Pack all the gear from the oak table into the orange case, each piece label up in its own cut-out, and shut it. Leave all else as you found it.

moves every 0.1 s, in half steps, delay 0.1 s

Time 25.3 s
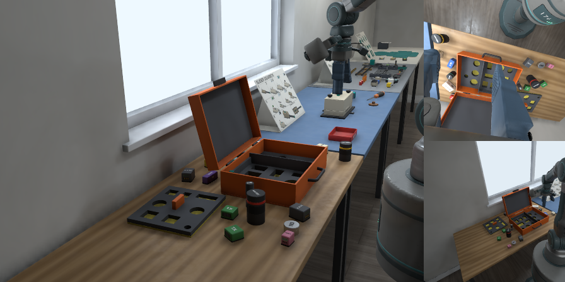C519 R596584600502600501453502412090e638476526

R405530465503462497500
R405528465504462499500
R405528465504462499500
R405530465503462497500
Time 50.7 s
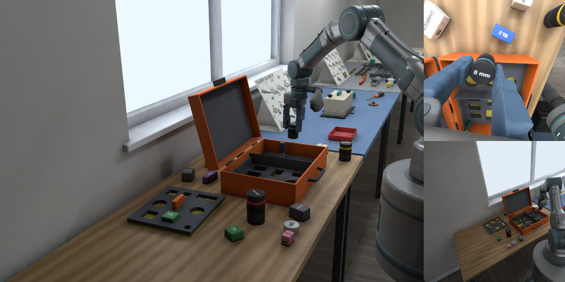C519 R583636663500600501572501431042e614518588

R514496392
R514496394
R513502398
R508530418
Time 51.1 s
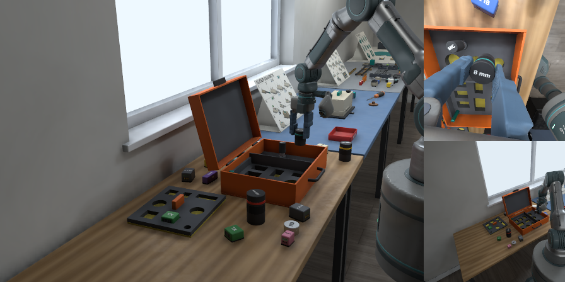C519 R586636640500600501572501431042e615505577

R505556443
R503544470
hold
R501494496
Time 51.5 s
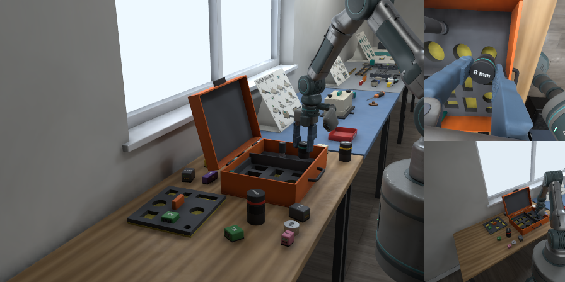C519 R587645633500600500572500431042e614506577

hold
R501500498
R505522503500500498500
R510544508
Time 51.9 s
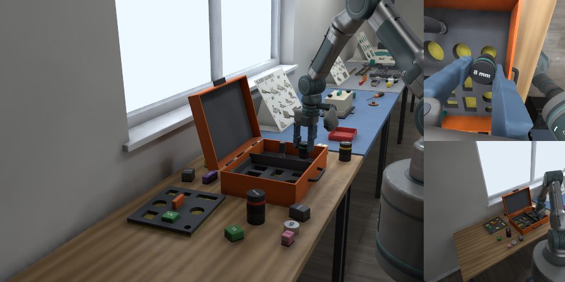C519 R587646633501600500572499431042e613508578

R510546506
R504532501502500500500
R501520496
R499518496
